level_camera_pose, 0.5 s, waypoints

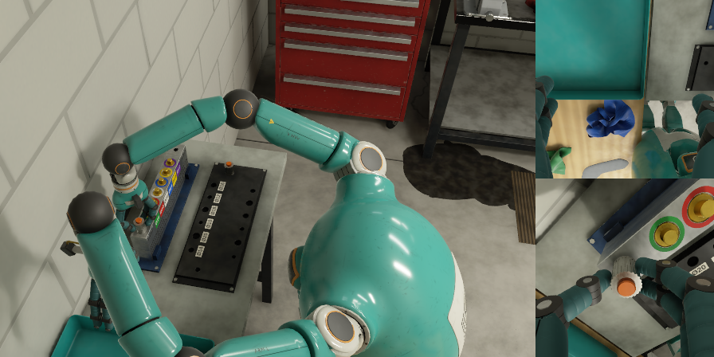R -337 1174 907, 2 100 0, 75 -2 66, 22, tips 0 -20 146, 12 18 147, -12 19 146. L -292 970 589, 0 100 0, 24 0 97, 126, tips 0 75 145, 12 -74 147, -12 -74 147. Base. Camera 1305, 0 74 67, 100 1 0
R416794477502600500575498566022t500500500i500500500m500500500 L427743397500600500524500597126t500500500i500500500m500500500 B500500500

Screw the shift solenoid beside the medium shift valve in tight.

R416794477502600501514499599033t500495500i500507500m500504500
